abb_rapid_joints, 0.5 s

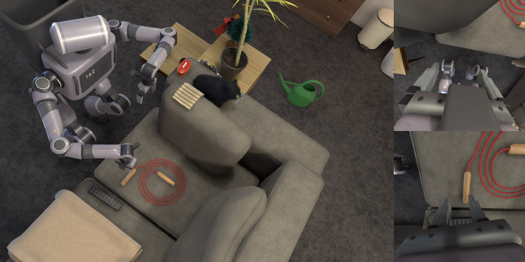R joints 76 34 -77 74 77 -92 117, 536 -240 118, -1 -1 -100, 98 21 -1, 42. L joints 103 27 -85 104 104 -98 79, 393 93 283, 0 0 -100, 0 -100 0, 94. Torso joints 119. Camera 910 -734 1754, -11 49 -87, 81 55 21
T_ROB_R: MoveAbsJ [75.8,34.2,-77.5,74.2,77.3,-91.8,116.7], vmax, fine, tool0;
T_ROB_R: g_MoveTo 42.4;
T_ROB_L: MoveAbsJ [103.1,26.9,-85.0,104.0,104.1,-97.6,78.5], vmax, fine, tool0;
T_ROB_L: g_MoveTo 94.0;
Set_torso [119.5];

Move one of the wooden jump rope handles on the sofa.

T_ROB_R: MoveAbsJ [74.2,29.0,-77.1,64.3,75.2,-89.0,123.5], vmax, fine, tool0;
